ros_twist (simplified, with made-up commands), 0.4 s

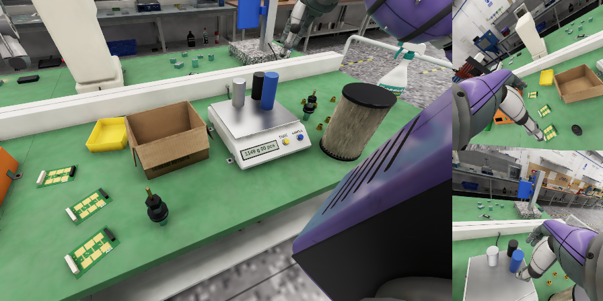R 472 -533 1007, 30 11 -95, 52 -85 6, 66, tips 14 6 124, 21 88 126, 4 87 125, -12 88 122. L 482 -49 1102, 0 0 -100, -100 0 0, 96, tips 15 12 123, 21 -106 124, 4 -106 125, -13 -107 122. Camera 186 -57 1155, 52 -50 -69, -69 -72 0

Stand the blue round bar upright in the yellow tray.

right_twist: {linear: {x: 0.074, y: -0.045, z: -0.048}, angular: {x: 0.18, y: -0.13, z: -0.63}}
right_gripper: {position: 0.066}
right_thumb: {thumb_x: 0.000, thumb_y: 0.000, thumb_z: 0.000}
right_index: {index_x: 0.000, index_y: 0.000, index_z: 0.000}
right_middle: {middle_x: 0.000, middle_y: 0.000, middle_z: 0.000}
right_ring: {ring_x: 0.000, ring_y: 0.000, ring_z: 0.000}
left_twist: {linear: {x: 0.000, y: 0.000, z: 0.000}, angular: {x: 0.00, y: 0.00, z: 0.00}}
left_gripper: {position: 0.096}
left_thumb: {thumb_x: 0.000, thumb_y: 0.000, thumb_z: 0.000}
left_index: {index_x: 0.000, index_y: 0.000, index_z: 0.000}
left_middle: {middle_x: 0.000, middle_y: 0.000, middle_z: 0.000}
left_ring: {ring_x: 0.000, ring_y: 0.000, ring_z: 0.000}
